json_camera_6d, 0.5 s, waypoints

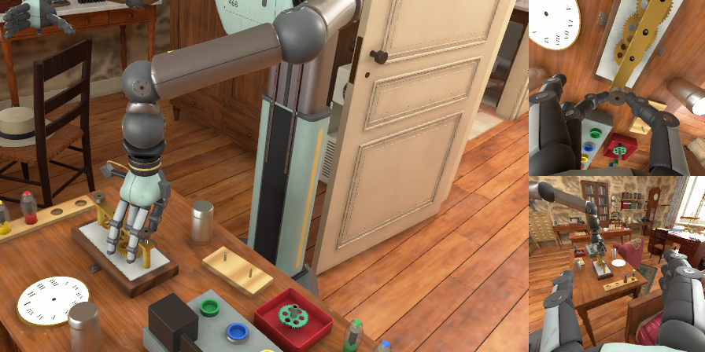R -577 -379 1331, 34 58 -74, -92 3 -39, 126, tips 0 -75 145, 23 74 147, 0 74 147, -23 74 147. L -237 109 1041, -10 84 53, 44 -44 79, 21, tips 0 21 144, 23 -78 145, 0 -18 146, -23 -78 145. Base. Camera 791, 10 -85 -52
{"right": {"position": [-0.577, -0.379, 1.331], "rotation": [0.204, -0.813, -0.545, -0.918, 0.034, -0.394], "gripper": 0.126, "thumb": [0.000, -0.075, 0.145], "index": [0.023, 0.074, 0.147], "middle": [0.000, 0.074, 0.147], "ring": [-0.023, 0.074, 0.147]}, "left": {"position": [-0.237, 0.109, 1.041], "rotation": [-0.894, -0.310, 0.322, 0.435, -0.438, 0.786], "gripper": 0.021, "thumb": [0.000, 0.021, 0.144], "index": [0.023, -0.078, 0.145], "middle": [0.000, -0.018, 0.146], "ring": [-0.023, -0.078, 0.145]}, "base": [0.000, 0.000, 0.000]}

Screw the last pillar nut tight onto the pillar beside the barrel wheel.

{"right": {"position": [-0.577, -0.380, 1.332], "rotation": [0.205, -0.813, -0.545, -0.918, 0.033, -0.395], "gripper": 0.126, "thumb": [0.000, -0.075, 0.145], "index": [0.023, 0.074, 0.147], "middle": [0.000, 0.074, 0.147], "ring": [-0.023, 0.074, 0.147]}, "left": {"position": [-0.239, 0.119, 1.047], "rotation": [-0.894, -0.312, 0.322, 0.435, -0.436, 0.788], "gripper": 0.007, "thumb": [0.000, 0.004, 0.138], "index": [0.023, -0.078, 0.145], "middle": [0.000, 0.007, 0.134], "ring": [-0.023, -0.077, 0.145]}, "base": [0.000, 0.000, 0.000]}
